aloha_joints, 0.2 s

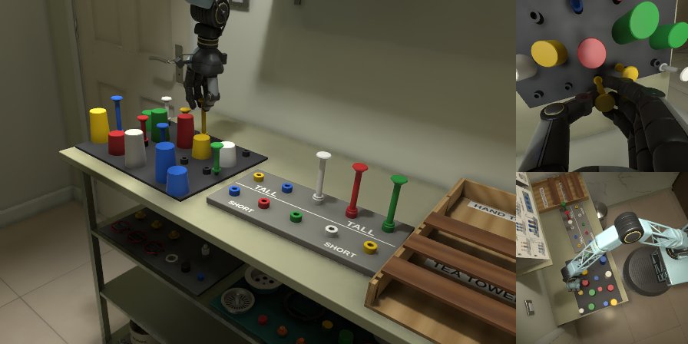R joints 11 48 21 89 -12 44 -68, 813 69 130, 2 12 -99, 18 98 13, 9, tips 0 -15 174, 30 12 176, 0 18 178, -30 12 176. Torso joints 609. Camera -3 -940 540, 65 61 -44, 70 -71 6
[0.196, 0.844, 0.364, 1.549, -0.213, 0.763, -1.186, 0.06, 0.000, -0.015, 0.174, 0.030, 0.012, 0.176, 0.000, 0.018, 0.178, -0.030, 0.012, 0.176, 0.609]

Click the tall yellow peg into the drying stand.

[0.198, 0.830, 0.368, 1.549, -0.209, 0.777, -1.187, 0.00, 0.000, -0.006, 0.170, 0.030, 0.009, 0.175, 0.000, 0.007, 0.174, -0.030, 0.009, 0.175, 0.609]
